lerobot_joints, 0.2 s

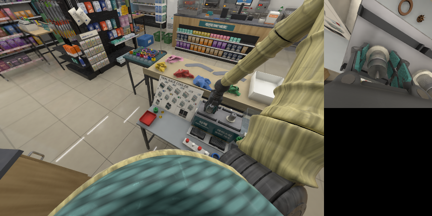R joints 148 40 -24 120 -54 -20 50, 490 -569 187, -1 0 -100, -66 -75 0, 57. Torso joints 726. Base. Head -21 50. Camera 122 -28 850, 60 -23 -77, -35 -94 0
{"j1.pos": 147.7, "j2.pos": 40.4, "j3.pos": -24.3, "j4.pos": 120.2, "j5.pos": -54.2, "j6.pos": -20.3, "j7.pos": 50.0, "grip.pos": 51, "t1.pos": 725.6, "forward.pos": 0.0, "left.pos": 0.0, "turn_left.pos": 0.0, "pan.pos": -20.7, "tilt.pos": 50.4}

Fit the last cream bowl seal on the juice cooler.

{"j1.pos": 147.8, "j2.pos": 40.5, "j3.pos": -24.4, "j4.pos": 120.3, "j5.pos": -54.2, "j6.pos": -20.3, "j7.pos": 49.9, "grip.pos": 62, "t1.pos": 725.7, "forward.pos": 0.0, "left.pos": 0.0, "turn_left.pos": 0.0, "pan.pos": -20.6, "tilt.pos": 50.4}
